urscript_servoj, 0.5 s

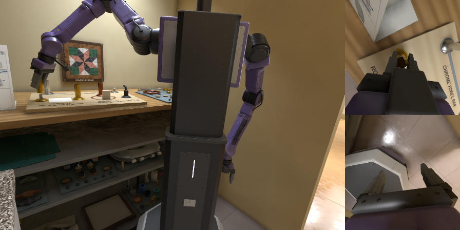R joints 39 23 40 63 -147 -25 118, 199 -241 421, 0 0 -100, 0 -100 0, 94. L joints 147 34 -85 109 82 -30 -45, 73 742 948, -2 41 -91, 100 7 0, 30. Torso joints 761. Base. Camera -769 92 1082, 96 0 -27, 2 -100 7
servoj([0.6753, 0.3937, 0.6903, 1.0982, -2.5669, -0.4448, 2.0579]) # right
rq_move(0) # right
servoj([2.5609, 0.6005, -1.4915, 1.9071, 1.4348, -0.5161, -0.7771]) # left
rq_move(175) # left
set_torso([0.761])
set_base([0.000, 0.000, 0.0000])

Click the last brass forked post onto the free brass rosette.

servoj([2.5582, 0.6173, -1.4813, 1.8973, 1.4330, -0.5119, -0.7782]) # left
rq_move(254) # left
set_base([0.000, 0.000, -0.0003])
